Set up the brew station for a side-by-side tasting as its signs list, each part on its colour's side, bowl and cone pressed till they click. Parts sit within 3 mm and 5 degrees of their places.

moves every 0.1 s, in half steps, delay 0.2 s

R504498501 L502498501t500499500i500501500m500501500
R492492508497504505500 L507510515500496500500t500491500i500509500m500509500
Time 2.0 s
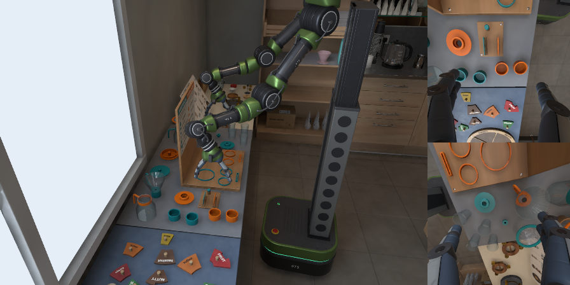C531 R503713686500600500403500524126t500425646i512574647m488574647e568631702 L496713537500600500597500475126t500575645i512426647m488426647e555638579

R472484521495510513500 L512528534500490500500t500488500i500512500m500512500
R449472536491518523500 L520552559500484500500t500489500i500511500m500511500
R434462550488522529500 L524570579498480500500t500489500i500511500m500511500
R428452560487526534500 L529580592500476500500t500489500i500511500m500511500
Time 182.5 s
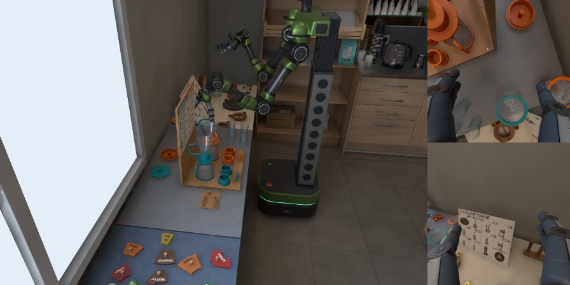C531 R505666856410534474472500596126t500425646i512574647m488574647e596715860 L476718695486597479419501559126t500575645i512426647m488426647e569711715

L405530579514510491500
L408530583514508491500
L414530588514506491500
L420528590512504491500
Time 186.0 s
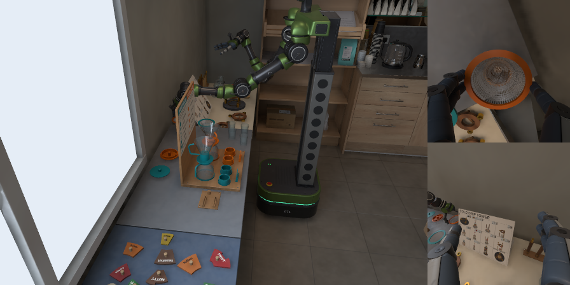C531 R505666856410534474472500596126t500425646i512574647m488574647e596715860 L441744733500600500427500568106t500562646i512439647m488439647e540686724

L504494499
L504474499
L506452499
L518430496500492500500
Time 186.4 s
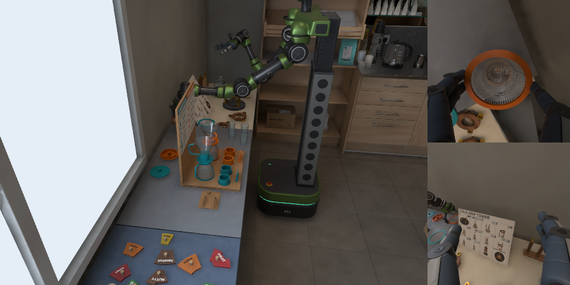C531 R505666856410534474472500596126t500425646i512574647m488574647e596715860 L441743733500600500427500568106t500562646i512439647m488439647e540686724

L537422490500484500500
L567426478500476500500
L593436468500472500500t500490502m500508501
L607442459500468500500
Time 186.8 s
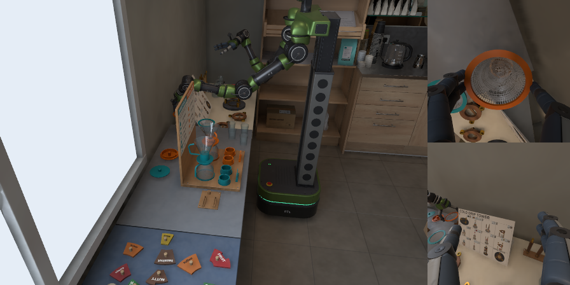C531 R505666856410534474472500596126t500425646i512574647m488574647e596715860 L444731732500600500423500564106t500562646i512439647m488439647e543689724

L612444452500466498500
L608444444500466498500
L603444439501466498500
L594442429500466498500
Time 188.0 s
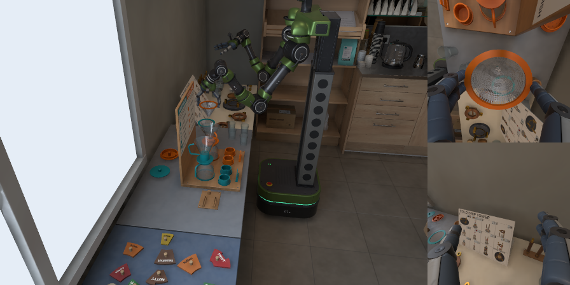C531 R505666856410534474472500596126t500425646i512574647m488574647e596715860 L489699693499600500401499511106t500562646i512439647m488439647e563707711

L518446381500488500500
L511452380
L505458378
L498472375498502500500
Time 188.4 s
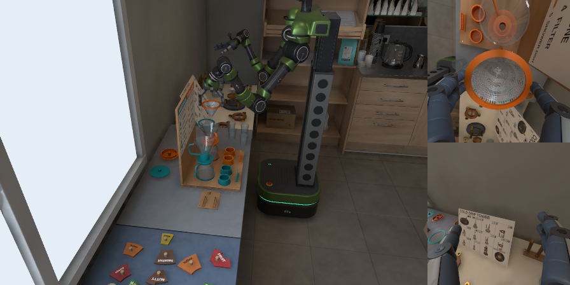C531 R505666856410534474472500596126t500425646i512574647m488574647e596715860 L493689672500600501400500502106t500562646i512439647m488439647e560700698

L493490381498506500500
L495524415498508500500
L497554453
L500570484500504500500
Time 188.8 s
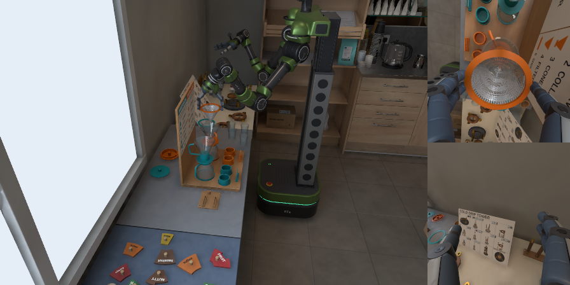C531 R505666855410534474472500596126t500425646i512574647m488574647e596715860 L492685650500600501400500504106t500562646i512439647m488439647e558692685

L501564498
L502542501
hold
L502504501499500502500
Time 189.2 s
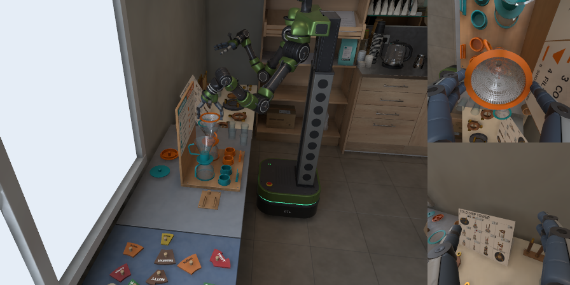C531 R505666855410534474472500596126t500425646i512574647m488574647e596715860 L492697646500600501400500506106t500562646i512439647m488439647e562695685

hold
hold
L502504501
L502512501
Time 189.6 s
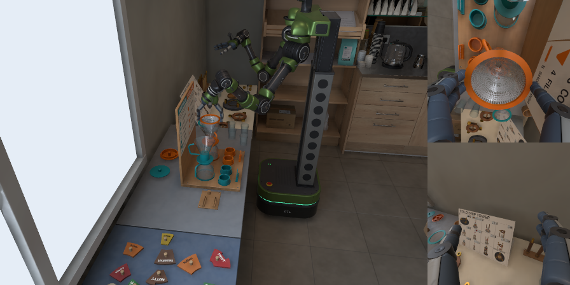C531 R505666855410534474472500596126t500425646i512574647m488574647e596715860 L492698646499600500400499506106t500562646i512439647m488439647e563696686

L502522501
L502528501
L502532501
L502532501
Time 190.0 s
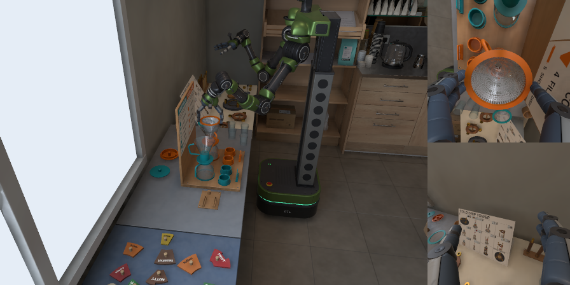C531 R505666855410534474472500596126t500425646i512574647m488574647e596715860 L492701646499600500400499506106t500562646i512439647m488439647e564697686

L502532501
L502532501
L502520501
L502508501
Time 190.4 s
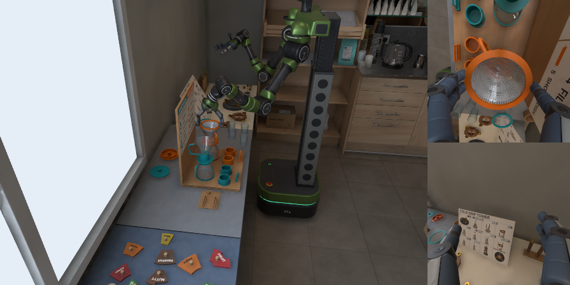C531 R505666855410534474472500596126t500425646i512574647m488574647e596715860 L492708646500600500400500506106t500562646i512439647m488439647e566700688

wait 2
Lt500492501i500506501m500507501
Lt500497501i500502501m500502501
Lt500501500i500499500m500499500
Lt500502500i500498500m500498500
Lt500503500i500497500m500497500
Lt500504500i500496500m500496500
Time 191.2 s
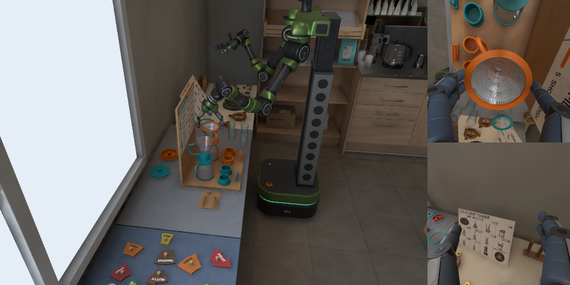C531 R505666855410534474472500596126t500425646i512574647m488574647e596715860 L492710646499600500400499506109t500564646i512438647m488437647e567701689

Lt500510500i500490500m500490500
hold
hold
hold
hold
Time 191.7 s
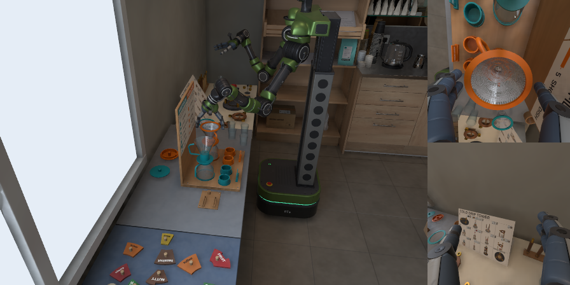C531 R505666855410534474472500596126t500425646i512574647m488574647e596715860 L492710646499600500400499506126t500573646i512428647m488428647e567701689

hold
L504476507498502500500
L506458519494506501500
L517464556488510503500
L529492592484512502500t500496500i500504500m500504500
L540520618480514501500t500488500i500512500m500512500
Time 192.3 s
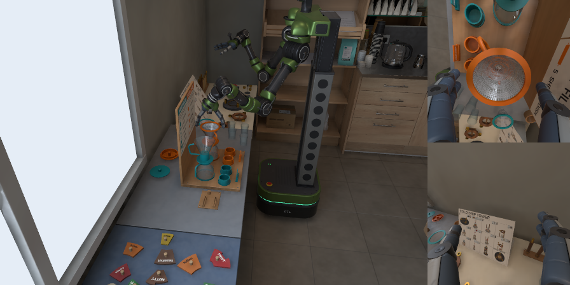C531 R505666855410534474472500596126t500425646i512574647m488574647e596715860 L492707647499600499400499507126t500575645i512427647m488427647e566701689

L546536621476512502500t500488500m500512500
L552548617472512504500t500489500i500510500m500511500
L559556612468512505500t500489500i500510500m500511500
L564560606466510506500t500489500i500511500m500511500
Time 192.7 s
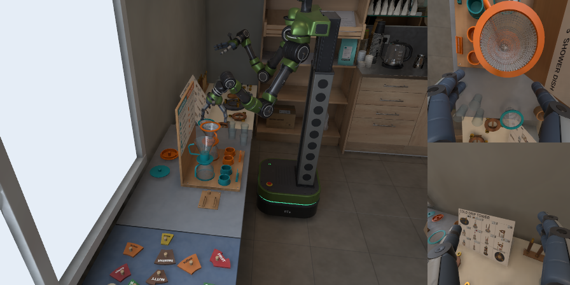C531 R505666856410534474472500596126t500425646i512574647m488574647e596715860 L498708665497599487401499515111t500565646i512437647m488437647e573710702

L567562604466510506500t500489500i500511500m500511500
L570562601468508505500t500490500i500510500m500509500
L570562599473506506500t500497500i500502500m500502500
L568562599479502505500t500499500i500502500m500502500
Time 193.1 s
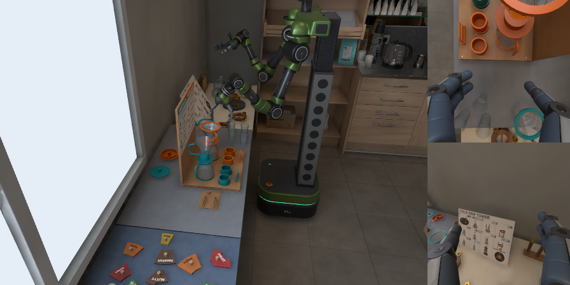C531 R505666856410534474472500596126t500425646i512574647m488574647e596715860 L509719684492594467402499522086t500552646i512449647m488449647e593722720

L562560599484500504500t500498500i500501500m500502500
L553552588490498502500t500493500i500505500m500505500
L542542574t500499500i500500499m500501500
L525526546t500495500i500504500m500504500
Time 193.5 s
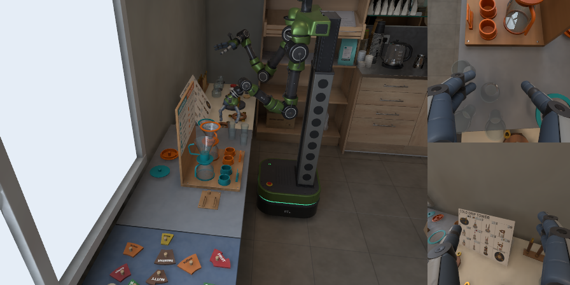C531 R505666856410534474472500596126t500425646i512574647m488574647e596715860 L521730702488588453403500524078t500548646i512453647m488453647e619725728

L511512522500500500500t500502500i500500499m500499500
Li500501500
L502500500m500499500
hold
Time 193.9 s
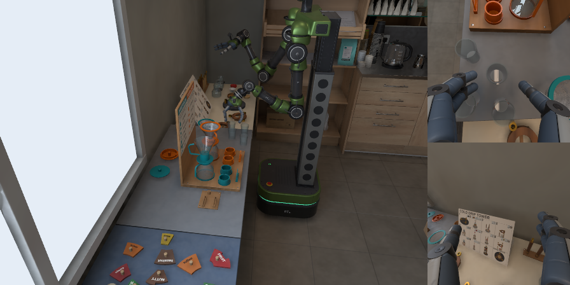C531 R505666856410534474472500596126t500425646i512574647m488574647e596715860 L526735712488586451403499524070t500543646i512456647m488457647e627725726

hold
hold
L502522489t500496500i500505500m500505500
L501544479
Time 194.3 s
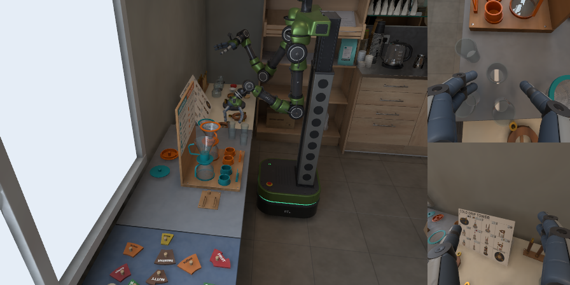C531 R505666856410534474472500596126t500425646i512574647m488574647e596715860 L526736712488586451403500524073t500546646i512456647m488456647e628725726

L500560473i500505500
L498560472500498500500t500499500i500501500m500501500
L497554476t500495499i500504500m500504499
L497544480t500497500i500502500m500502500
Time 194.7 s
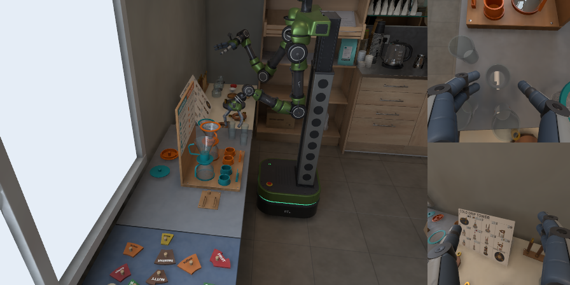C531 R505666856410534474472500596126t500425646i512574647m488574647e596715860 L526742709488586451403500524065t500542646i512460647m488460647e630724727

L499528488t500496500i500504500m500504500
Lt500501500i500499500m500500501
Lt500501500i500499500m500499500
Lt500496500i500504500m500504500
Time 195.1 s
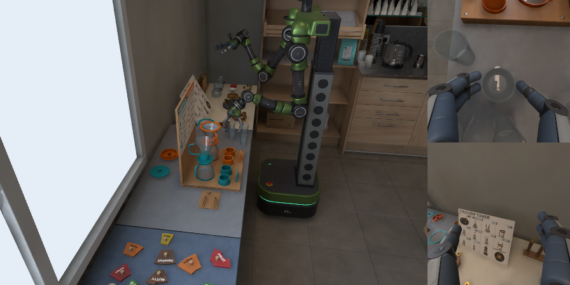C531 R505666856410534474472500596126t500425646i512574647m488574647e596715860 L525751705489586451403500523058t500538646i512463647m488463647e632724727

Lm500505500
Lt500495500i500505500m500505500
Lt500495500i500505500m500505500
Lt500495500i500505500m500506500
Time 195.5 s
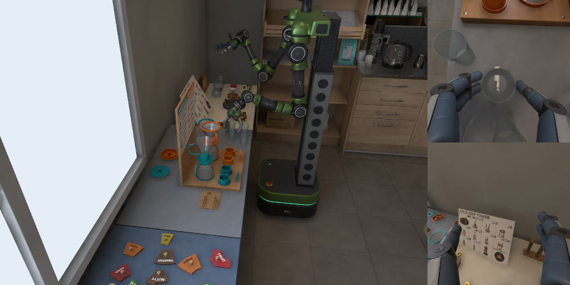C531 R505666856410534474472500596126t500425646i512574647m488574647e596715860 L525751705488586451403500523053t500536646i512465647m488466647e632724727

Lt500495500i500505500
Lt500498500i500501500m500506500
Lt500497499i500502499m500502499
Lt500491498i500506499m500506499
Lt500486496i500510498m500509497
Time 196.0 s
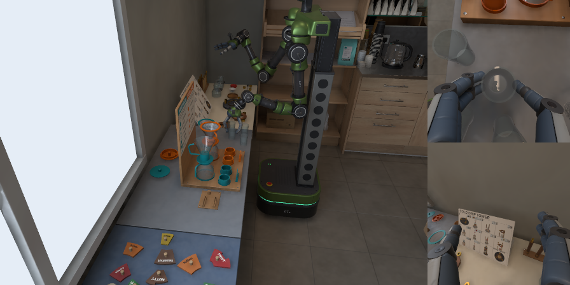C531 R505666856410534474472500596126t500425646i512574647m488574647e596715860 L525751705488586451403500523045t500532646i512469647m488471647e632724727

Lt500486496i500511498m500511497
hold
Li500511498
hold
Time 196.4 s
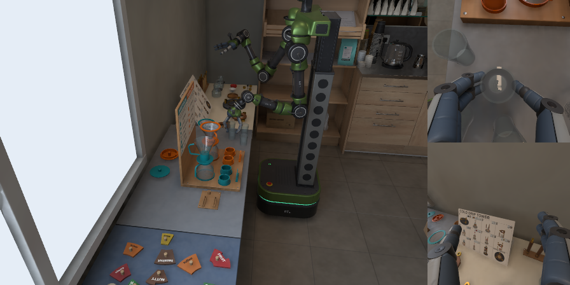C531 R505666856410534474472500596126t500425646i512574647m488574647e596715860 L525751705488586451403500523042t500530645i512470646m488471647e632724727

hold
L495472489500504500500
L488446474500510500500
L477428446502516500500
L471428418502520500500
L472434396500526500500
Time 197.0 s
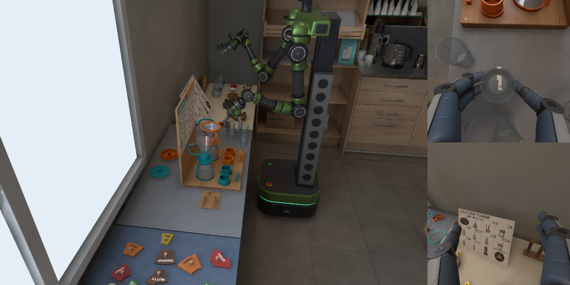C531 R505666856410534474472500596126t500425646i512574647m488574647e596715860 L524747704487586451403500525042t500530645i512470646m488471647e631724728

L481444383498532500500
L498456375498538500500
L512466372500542500500
L524476371500544500500
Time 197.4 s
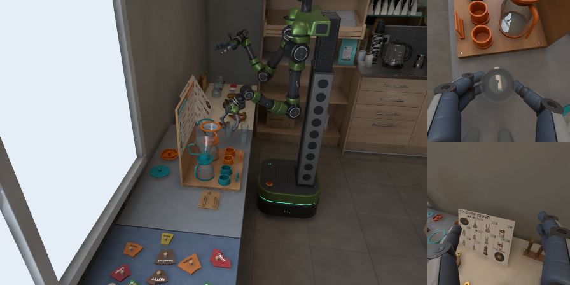C531 R505666856410534474472500596126t500425646i512574647m488574647e596715860 L519735687480587454408500540042t500530645i512470646m488471647e620725729

L530484372498544500500
L528494370498540500500
L519500370500534500500
L499504371500522500500
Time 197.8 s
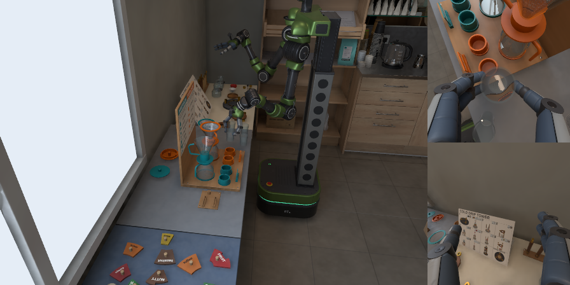C531 R505666856410534474472500596126t500425646i512574647m488574647e596715860 L521731664469587461422500563042t500530645i512470646m488471647e610725722

L480510379500508500500
L470518406498492499500
L469524437498484499500
L479518470498486500500
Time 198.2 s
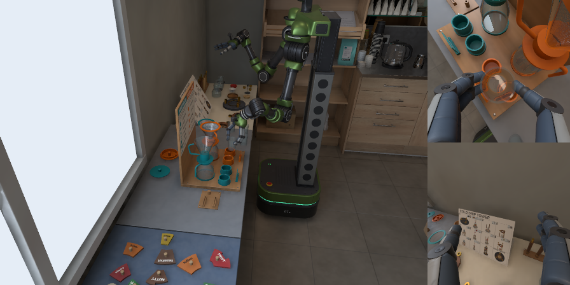C531 R505666855410534474472500596126t500425646i512574647m488574647e596715860 L521732641463587467433500574042t500530645i512470646m488471647e601722707

hold
hold
hold
hold
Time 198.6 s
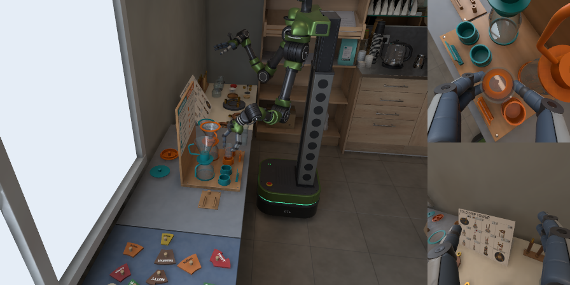C531 R505666855410534474472500596126t500425646i512574647m488574647e596715860 L517735632466587464428500569042t500530645i512470646m488471647e598720703

L502506500502500500500
L500512500
L502520500
L502524501
